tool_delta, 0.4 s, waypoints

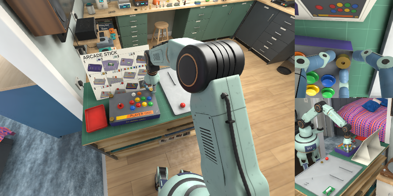R 27 597 478, 0 100 0, 98 0 -21, 35, tips 0 -25 147, 22 13 146, -22 13 146. Base. Camera 673, 0 83 56, 100 0 0

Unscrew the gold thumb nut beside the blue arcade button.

R500500500500500586486t500509500i494496500m506497500
